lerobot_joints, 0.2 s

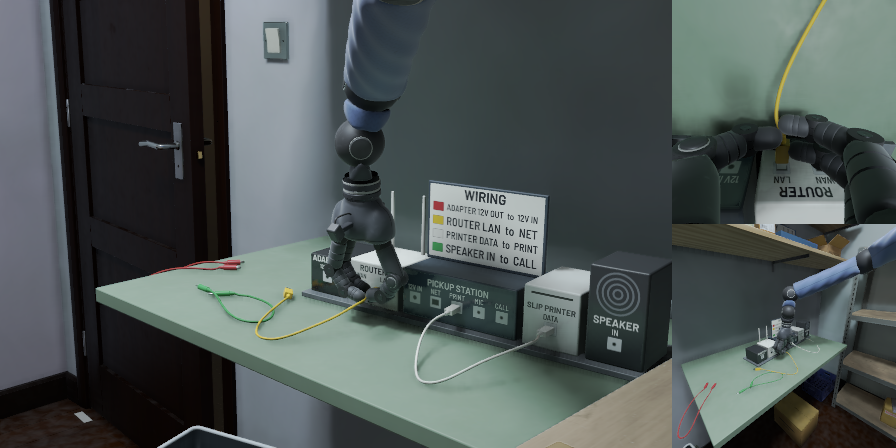R joints 78 37 -105 95 -61 -15 41, 778 -187 42, 12 7 -99, -23 97 4, 0, tips 0 -14 158, 15 3 159, -15 15 161. Torso joints 914. Base. Camera -67 -1240 474, 58 78 -22, 80 -60 0
{"j1.pos": 78.0, "j2.pos": 37.5, "j3.pos": -105.3, "j4.pos": 94.6, "j5.pos": -60.6, "j6.pos": -14.8, "j7.pos": 41.2, "grip.pos": 0, "thumb_x.pos": 0.0, "thumb_y.pos": -13.5, "thumb_z.pos": 158.3, "index_x.pos": 15.2, "index_y.pos": 3.4, "index_z.pos": 159.3, "middle_x.pos": -15.2, "middle_y.pos": 15.2, "middle_z.pos": 160.9, "t1.pos": 913.9, "forward.pos": 0.0, "left.pos": 0.0, "turn_left.pos": 0.0}

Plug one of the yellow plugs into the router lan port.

{"j1.pos": 77.8, "j2.pos": 37.2, "j3.pos": -105.2, "j4.pos": 94.0, "j5.pos": -60.5, "j6.pos": -14.7, "j7.pos": 41.5, "grip.pos": 0, "thumb_x.pos": 0.0, "thumb_y.pos": -6.8, "thumb_z.pos": 155.0, "index_x.pos": 15.2, "index_y.pos": -0.3, "index_z.pos": 157.4, "middle_x.pos": -15.2, "middle_y.pos": 7.2, "middle_z.pos": 157.4, "t1.pos": 913.9, "forward.pos": 0.0, "left.pos": 0.0, "turn_left.pos": 0.0}
